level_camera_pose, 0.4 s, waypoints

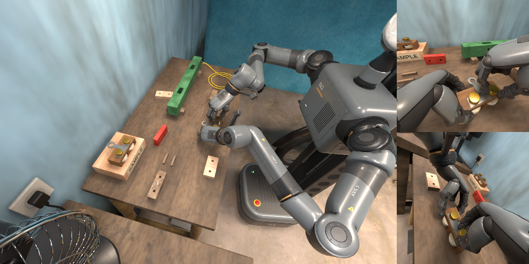R 127 619 577, 1 100 0, -89 1 -46, 15, tips 16 32 123, 25 61 124, 6 65 125, -13 41 59. L 103 646 509, 24 82 52, 97 -14 -22, 43, tips 17 -17 124, 26 -76 125, 6 -76 125, -14 -43 56. Base. Camera 674, 5 78 62, 100 -6 0
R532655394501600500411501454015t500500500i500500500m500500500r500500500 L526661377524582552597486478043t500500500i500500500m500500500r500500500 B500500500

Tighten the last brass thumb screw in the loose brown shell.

R531654394501600500401501489018t500497500i500501500m500501500r500500501 L526662377524582552597486479029t502473494i500513497m499514496
